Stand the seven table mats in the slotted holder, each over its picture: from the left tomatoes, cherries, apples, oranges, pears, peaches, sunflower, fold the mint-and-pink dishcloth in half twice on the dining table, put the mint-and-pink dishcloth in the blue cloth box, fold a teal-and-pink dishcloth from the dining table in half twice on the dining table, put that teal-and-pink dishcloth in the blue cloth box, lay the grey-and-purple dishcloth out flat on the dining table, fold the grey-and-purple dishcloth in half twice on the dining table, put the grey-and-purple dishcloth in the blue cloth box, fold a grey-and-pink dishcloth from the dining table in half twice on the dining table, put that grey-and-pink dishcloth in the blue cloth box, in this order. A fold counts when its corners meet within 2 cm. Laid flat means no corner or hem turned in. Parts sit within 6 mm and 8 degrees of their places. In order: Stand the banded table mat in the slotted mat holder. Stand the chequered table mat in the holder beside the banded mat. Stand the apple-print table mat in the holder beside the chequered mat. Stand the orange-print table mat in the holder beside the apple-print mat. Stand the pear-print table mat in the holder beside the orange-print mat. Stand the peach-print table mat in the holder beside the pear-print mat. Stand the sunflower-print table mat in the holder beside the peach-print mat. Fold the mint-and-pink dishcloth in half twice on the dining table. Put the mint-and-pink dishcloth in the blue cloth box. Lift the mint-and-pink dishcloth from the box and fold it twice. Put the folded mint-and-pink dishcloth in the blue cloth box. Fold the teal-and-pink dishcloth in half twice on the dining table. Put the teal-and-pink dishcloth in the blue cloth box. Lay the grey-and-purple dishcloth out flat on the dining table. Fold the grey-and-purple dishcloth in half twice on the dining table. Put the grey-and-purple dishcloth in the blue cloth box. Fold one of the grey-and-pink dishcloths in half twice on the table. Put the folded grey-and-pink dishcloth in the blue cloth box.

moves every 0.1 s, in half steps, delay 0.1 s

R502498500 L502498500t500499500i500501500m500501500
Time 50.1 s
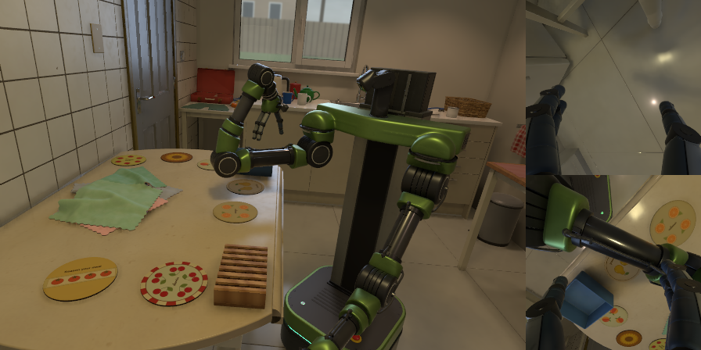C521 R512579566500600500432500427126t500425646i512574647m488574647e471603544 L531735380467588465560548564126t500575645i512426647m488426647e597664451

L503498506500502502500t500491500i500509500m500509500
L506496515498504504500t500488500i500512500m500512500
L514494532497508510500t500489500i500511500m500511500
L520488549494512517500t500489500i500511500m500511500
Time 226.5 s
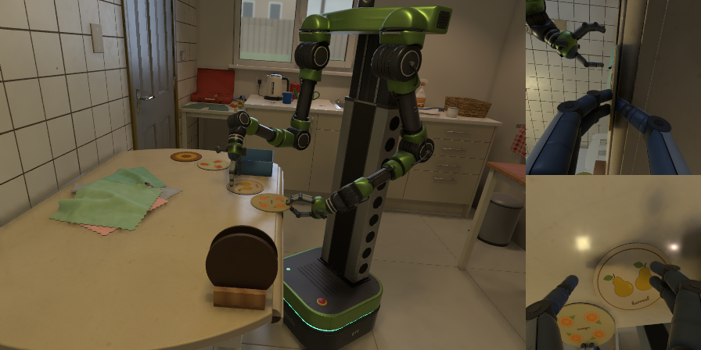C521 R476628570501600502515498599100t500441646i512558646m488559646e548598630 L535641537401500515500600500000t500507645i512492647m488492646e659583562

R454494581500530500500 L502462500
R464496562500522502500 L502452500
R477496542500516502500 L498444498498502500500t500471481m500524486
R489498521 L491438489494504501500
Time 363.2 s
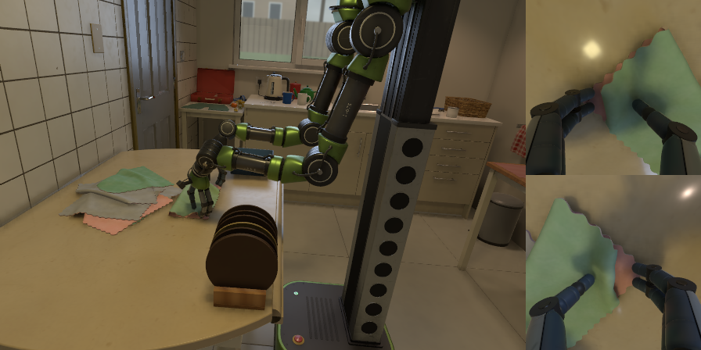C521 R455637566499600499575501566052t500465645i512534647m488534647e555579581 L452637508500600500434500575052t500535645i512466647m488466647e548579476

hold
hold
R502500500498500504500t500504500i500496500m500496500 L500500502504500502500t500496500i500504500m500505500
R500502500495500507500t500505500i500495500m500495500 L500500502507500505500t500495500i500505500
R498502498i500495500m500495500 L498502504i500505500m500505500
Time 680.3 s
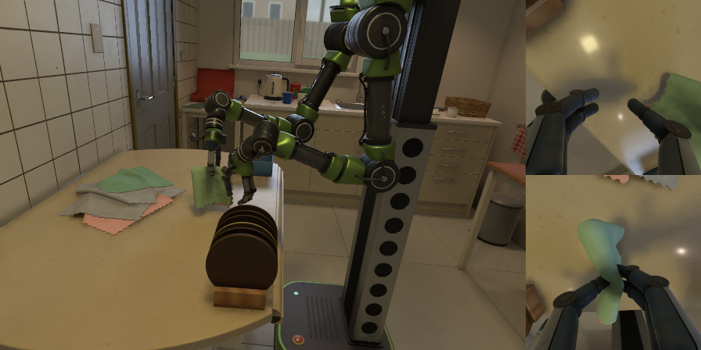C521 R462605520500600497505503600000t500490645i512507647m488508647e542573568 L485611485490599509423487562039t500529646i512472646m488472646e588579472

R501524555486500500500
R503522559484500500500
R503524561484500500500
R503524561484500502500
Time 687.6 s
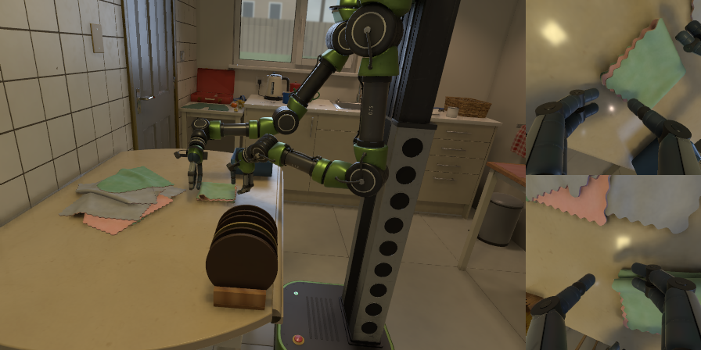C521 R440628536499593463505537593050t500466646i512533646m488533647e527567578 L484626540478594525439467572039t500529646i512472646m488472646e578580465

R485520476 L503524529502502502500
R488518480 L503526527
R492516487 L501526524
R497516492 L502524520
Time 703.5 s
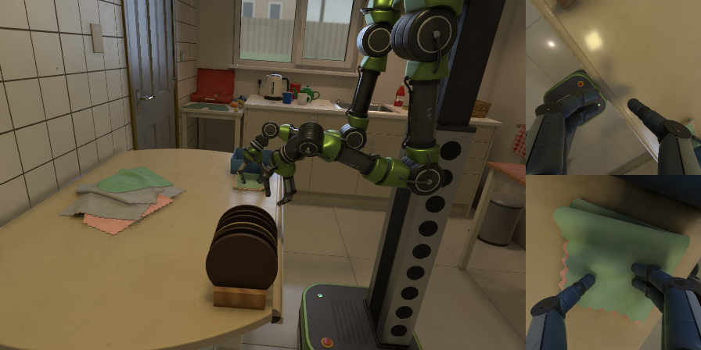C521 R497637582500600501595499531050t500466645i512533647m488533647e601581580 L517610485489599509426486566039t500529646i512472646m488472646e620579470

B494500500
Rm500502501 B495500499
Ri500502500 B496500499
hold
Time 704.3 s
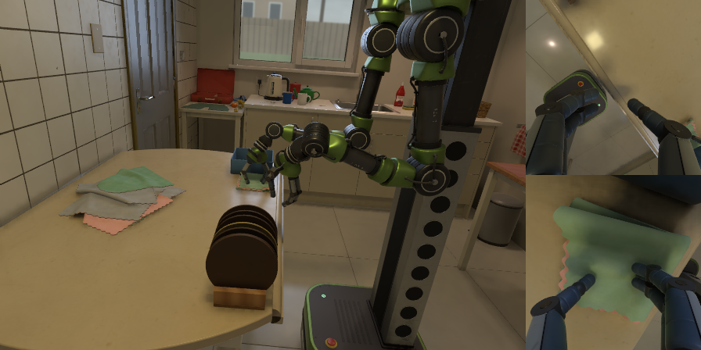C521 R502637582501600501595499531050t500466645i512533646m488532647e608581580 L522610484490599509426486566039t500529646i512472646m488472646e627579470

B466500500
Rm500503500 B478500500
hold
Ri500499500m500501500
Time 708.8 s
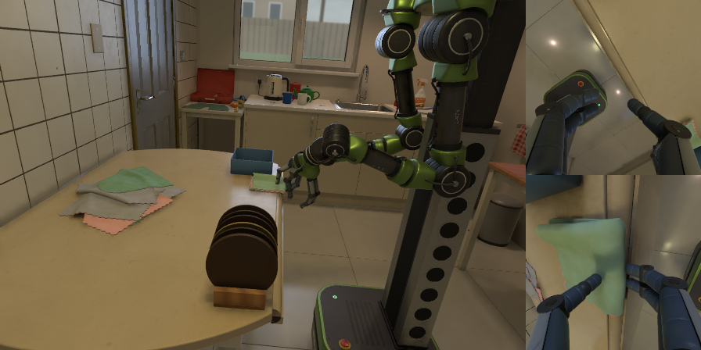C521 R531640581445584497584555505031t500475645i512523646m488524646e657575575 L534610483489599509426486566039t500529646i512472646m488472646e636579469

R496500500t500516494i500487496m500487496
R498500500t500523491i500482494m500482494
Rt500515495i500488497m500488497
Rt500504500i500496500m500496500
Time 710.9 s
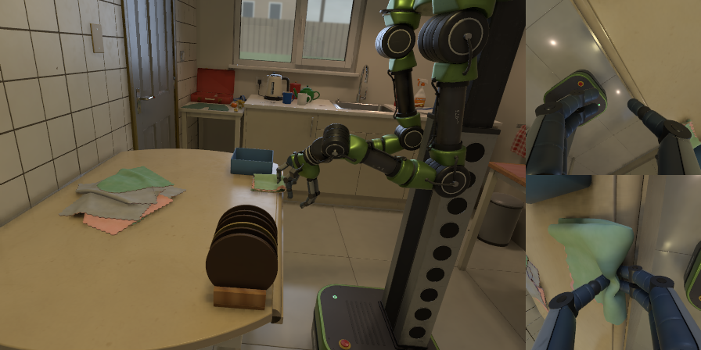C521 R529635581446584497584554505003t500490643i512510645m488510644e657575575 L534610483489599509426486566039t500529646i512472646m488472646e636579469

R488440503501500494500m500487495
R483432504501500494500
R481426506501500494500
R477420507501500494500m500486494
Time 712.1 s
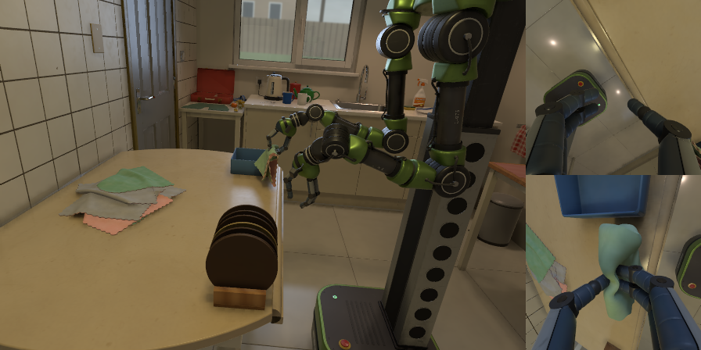C521 R516600590456590497590544505003t500490643i512510645m488509645e635580576 L534610483489599509426486566039t500529646i512472646m488472646e636579469

R456452563501500494500
R456452563501500494500
R456452563501500494500
R461454560503500494500
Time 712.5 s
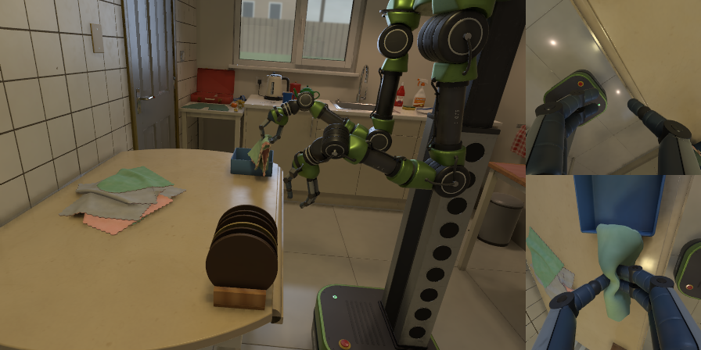C521 R508592601460591497591540505003t500490643i512510645m488510645e620581579 L534610483489599509426486566039t500529646i512472646m488472646e636579469

R465458552
R473468541500502496500
R482478528
R490486515
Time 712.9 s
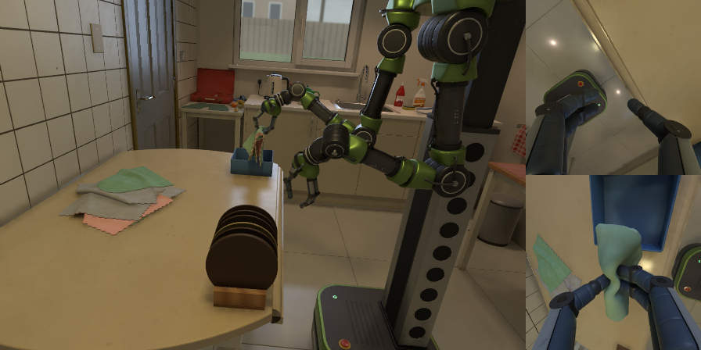C521 R502586610462593498592538505003t500490643i512510645m488510645e610580584 L534610483489599509426486566039t500529646i512472646m488472646e637579469

R497492506
hold
hold
hold
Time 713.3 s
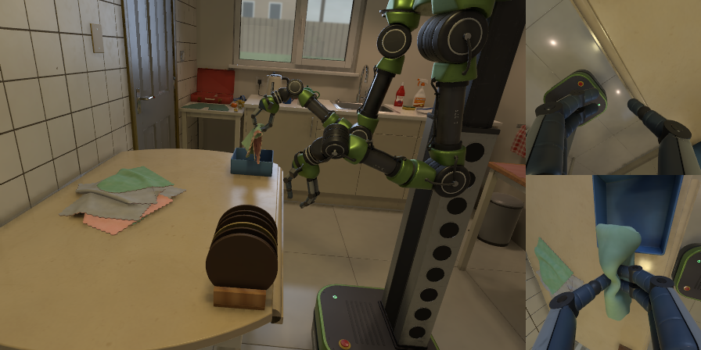C521 R501585611463593498593537505003t500490643i512510645m488510645e609580584 L534610483489599509426486566039t500529646i512472646m488472646e637579469

hold
R502498498
R502498496
hold
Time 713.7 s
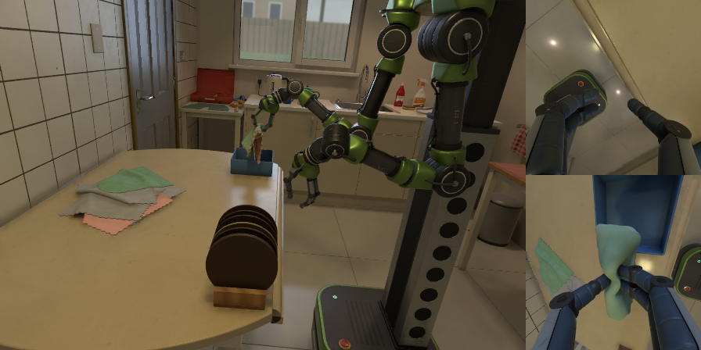C521 R501585611463593498593537505003t500490643i512510645m488510645e609580584 L534610483489599509426486566039t500529646i512472646m488472646e637579469

hold
hold
hold
hold
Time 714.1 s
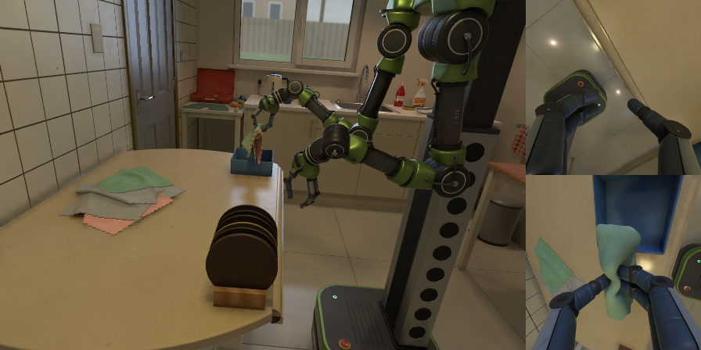C521 R501585611463593498593537505003t500490643i512510645m488510645e609580584 L534610483489599509426486566039t500529646i512472646m488472646e637579469

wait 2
R495498505
R488496513
R471492525
R457490537
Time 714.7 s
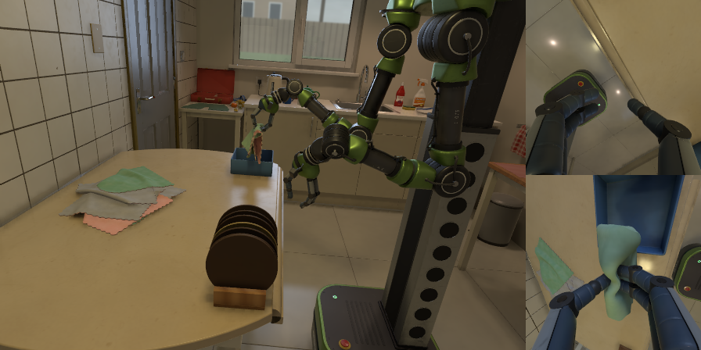C521 R499584613463593498593537505003t500490643i512510645m488510645e606579585 L534610483489599509426486566039t500529646i512472646m488472646e637579469

R442486549500502500500
R433484556500504500500
R426484560
R425486557502504500500
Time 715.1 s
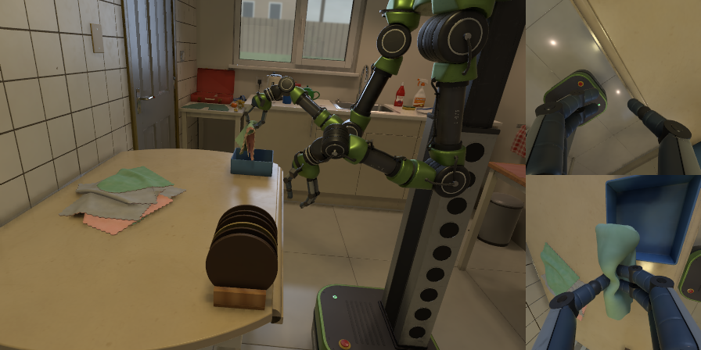C521 R489583620463593498593537503003t500490643i512510645m488510645e595576591 L534610483489599509426486566039t500529646i512472646m488472646e637579469

R427492552502504498500
R432496544
R435502536500502496500
R438506531500502496500
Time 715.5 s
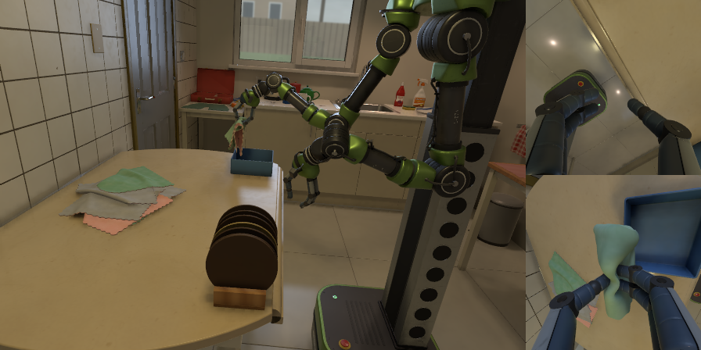C521 R476582629464593499593536502003t500490643i512510645m488510645e583570597 L534610484489599509426486566039t500529646i512472646m488472646e637579469

R438512529501502494500
R441516525501502494500
R449526522501502494500
R464538516501502494500
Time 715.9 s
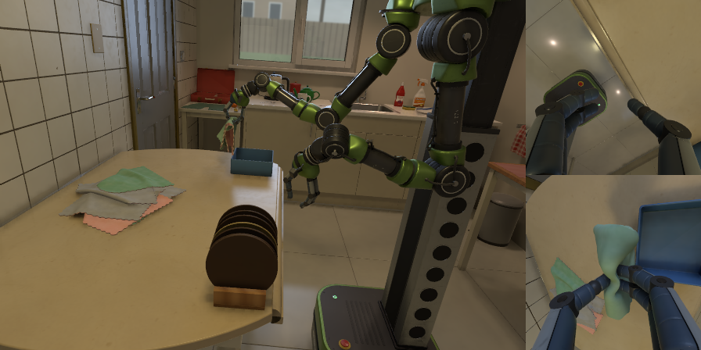C521 R464585635469595499595531501003t500490643i512510645m488510645e574564601 L534610484489599509426486566039t500529646i512472646m488472646e637579469

R485548508501502494500
R502552502t500517492
R522548499
R539542497502500504500
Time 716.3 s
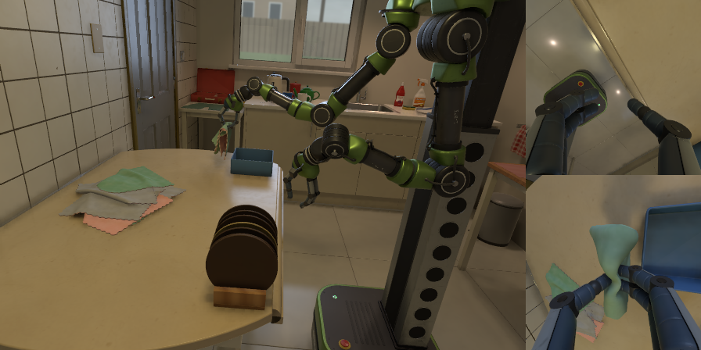C521 R463594636471596500596529500003t500490643i512510645m488510645e573563601 L534610484489599509426486566039t500529646i512472646m488472646e637579469

R551534496501500506500
R555528497501500508500i500485493
R555526497499500508500
R555526495499500508500
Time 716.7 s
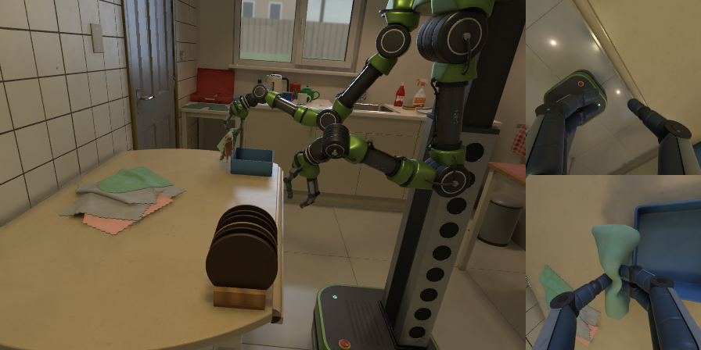C521 R471599636468595500595532500003t500490643i512510645m488510645e583569598 L534610484489599509426486566039t500529646i512472646m488472646e637579469

R553526494499500506500t500517491
R551526496499500506500
R551526496
R549528496
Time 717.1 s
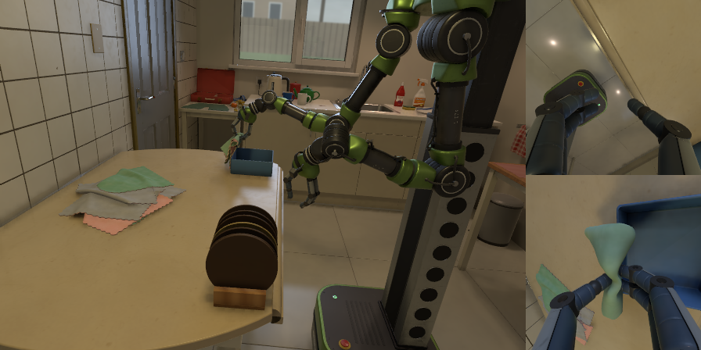C521 R479604635464593500593536500003t500490643i512510645m488510645e592574595 L534610484489599509426486566039t500529646i512472646m488472646e637579469

R547528496
R543530497
R541530497500500498500
R537530496500500496500
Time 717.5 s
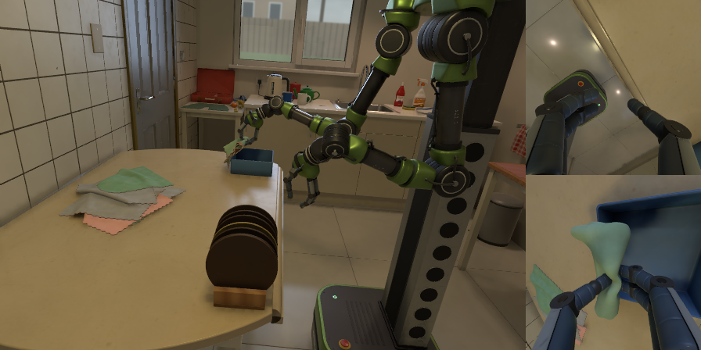C521 R487609635464593499593536500003t500490643i512510645m488510645e598577593 L534610484489599509426486566039t500529646i512472646m488472646e637579469

R537530496501500494500
R534530498501500494500
R534530498501500492500
R531528498501500492500
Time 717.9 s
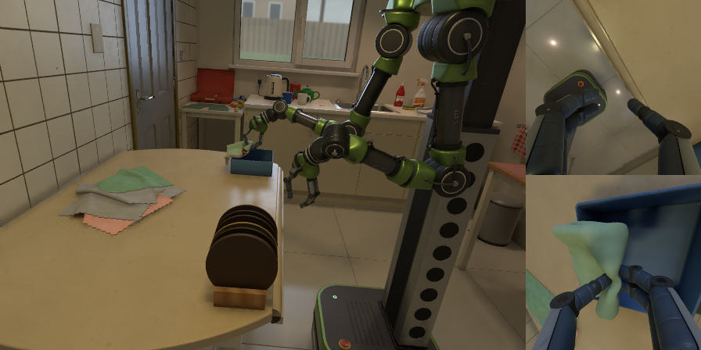C521 R493615634467594500594533500003t500490643i512510645m488510645e602578591 L534610484489599509426486566039t500529646i512472646m488472646e637579469

R529526497499500490500
R525526497499500490500
R523524497499500488500
R521524496501500488500
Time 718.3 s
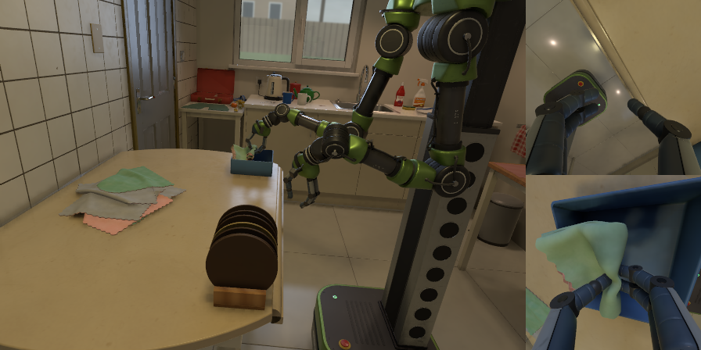C521 R497619634473596500596527500003t500491643i512510645m488510645e604578590 L534610484489599509426486566039t500529646i512472646m488472646e637579469

R518522498501500488500
R516520498499500490500
R512514499499500492500
R510508499501500494500
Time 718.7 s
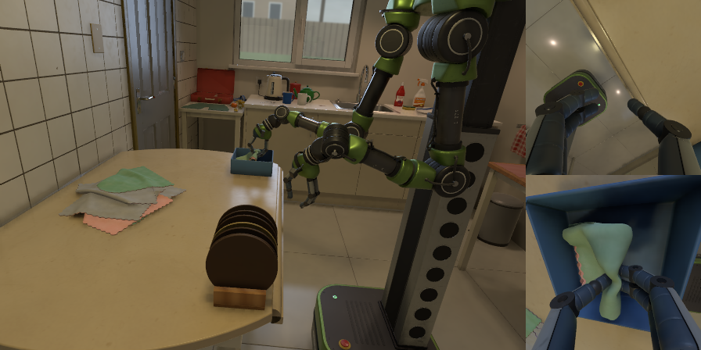C521 R500624634479598500598521500002t500491643i512510645m488510645e604578590 L534610483489599509426486566039t500529646i512472646m488472646e637579469

hold
hold
hold
hold
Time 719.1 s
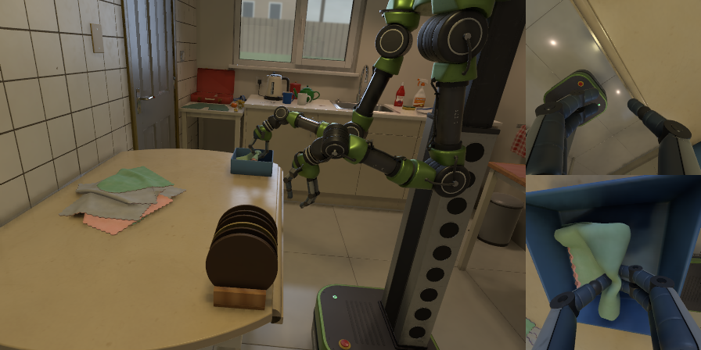C521 R501624634481598500598519501002t500491643i512510645m488510645e604578590 L534610483489599509426486566039t500529646i512472646m488472646e637579469

R504500498
R508500499500500498500
R516504500499500494500
R520506498499500490500
R522508499500502486500
R520510498500502482500
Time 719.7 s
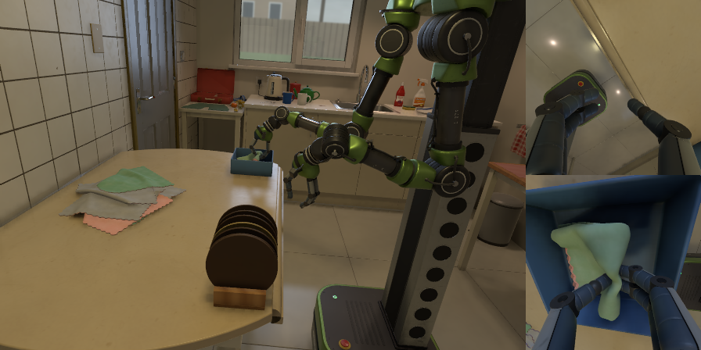C521 R504626634485599500599515500002t500491643i512510645m488510645e604578590 L534610484489599509426486566039t500529646i512472646m488472646e637579469

R516512498500502480500
R512516497500502480500
R508516497500502482500
R506514499500502484500
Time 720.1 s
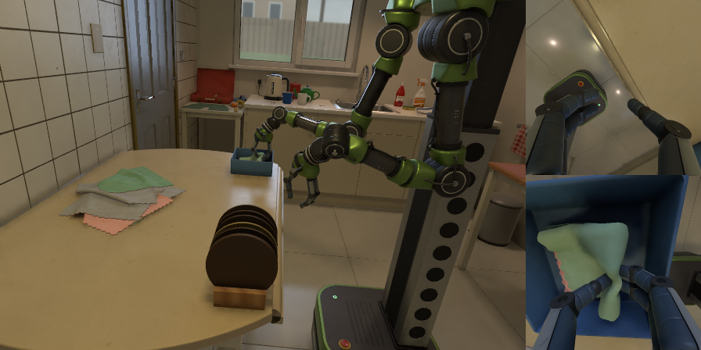C521 R507629633498600500600502499002t500491642i512510645m488510645e601578591 L534610484489599509426486566039t500529646i512472646m488472646e637579469

R504512498501500488500t500516492
R504512498501500490500
R504510498
R502506500500500496500
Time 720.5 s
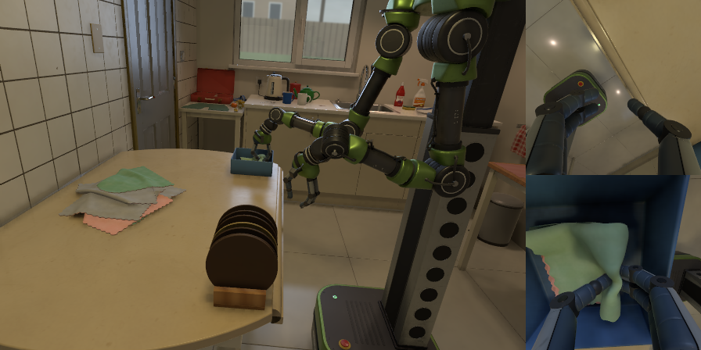C521 R507631633504600500600496499002t500491642i512510646m488510645e599577592 L534610484489599509426486566039t500529646i512472646m488472646e637579469

hold
R500500498500500498500
hold
hold
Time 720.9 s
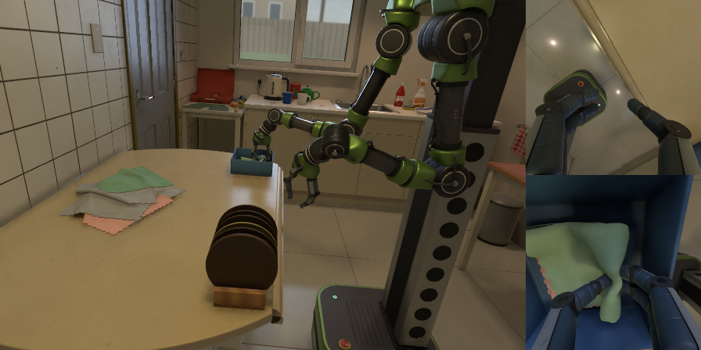C521 R507631633505600500600495499002t500491642i512510646m488510645e598577592 L534610484489599509426486566039t500529646i512472646m488472646e637579469

R502498500
hold
hold
hold
R502498500
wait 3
R500500500500500502500
R500504500
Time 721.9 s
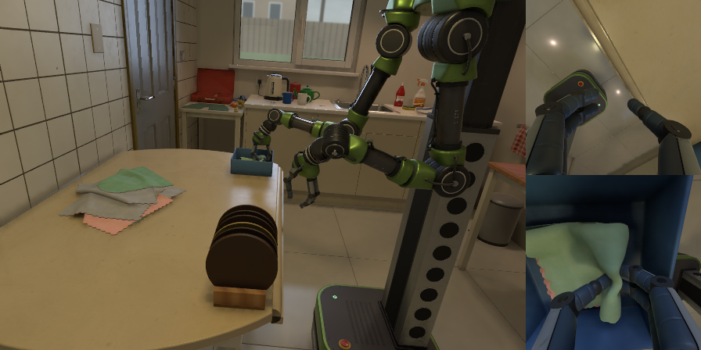C521 R507631634505600500600495499002t500491642i512510646m488510645e598577592 L534610484489599509426486566039t500529646i512472646m488472646e637579469

R498508500500500504500
R498510498500500504500
R498510498499500506500
R498510500
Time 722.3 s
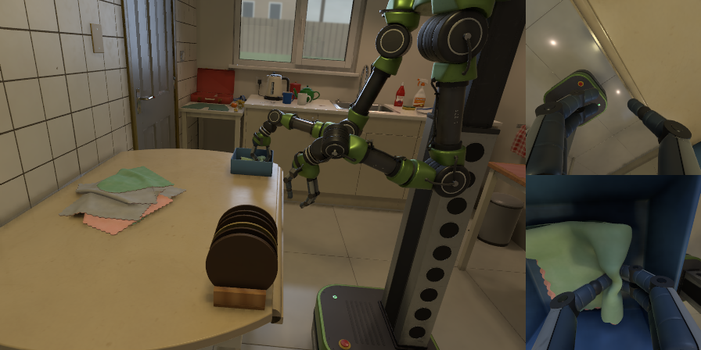C521 R507633634503600500600497499002t500491642i512510646m488510645e598577592 L534610484489599509426486566039t500529646i512472646m488472646e637579469

R498510500501500506500
R498508500
hold
R500502498500500502500
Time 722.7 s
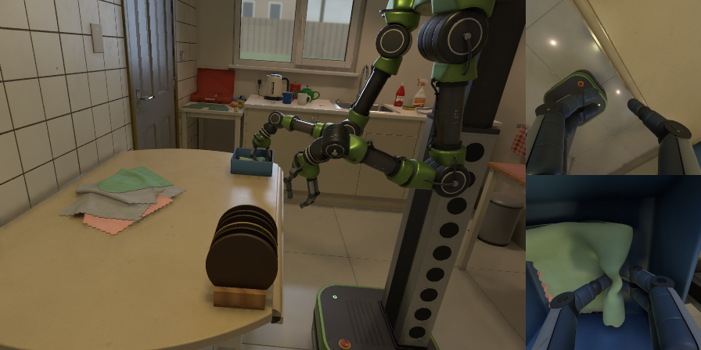C521 R506635634500600500600500499002t500491642i512510646m488510645e599577592 L534610483489599509426486566039t500529646i512472646m488472646e637579469

hold
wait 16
R500500498
R498500500
R496500500
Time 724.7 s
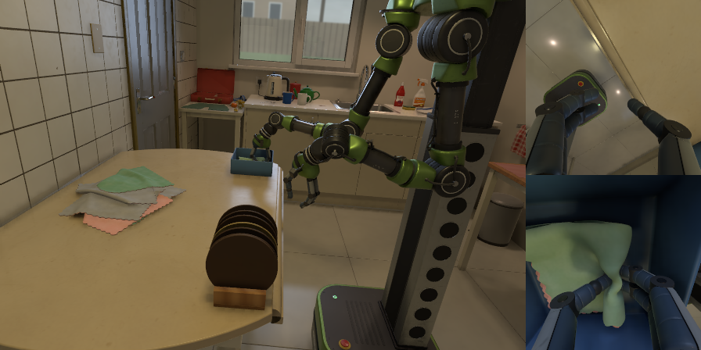C521 R506635633500600500600500499002t500491642i512510646m488510645e599577592 L534610483489599509426486566039t500529646i512472646m488472646e637579469

R494498499
R492498499
R492498499
R492498501
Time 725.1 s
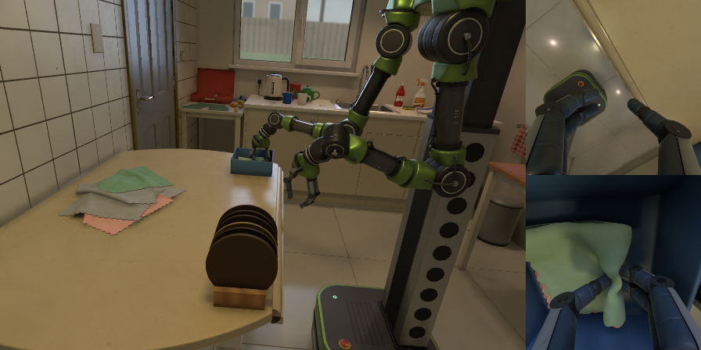C521 R504635634500600500600500499002t500491642i512510646m488510645e598577592 L534610483489599509426486566039t500529646i512472646m488472646e637579469

R492498501
R492498501
R492498499
R492498499
